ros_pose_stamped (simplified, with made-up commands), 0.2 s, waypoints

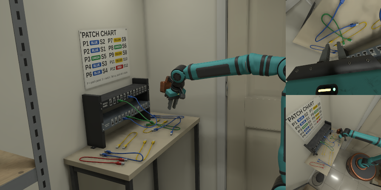R 701 -3 135, 38 -15 -91, 37 93 0, 23. Camera -175 1374 599, 60 -76 -23, -79 -61 -6
pose: {position: {x: 0.7006, y: -0.0031, z: 0.1345}, orientation: {x: 0.185, y: 0.960, z: -0.040, w: 0.204}}
gripper: {position: 0.0229}

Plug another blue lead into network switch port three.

pose: {position: {x: 0.7066, y: 0.0053, z: 0.1350}, orientation: {x: -0.039, y: 0.968, z: 0.012, w: 0.246}}
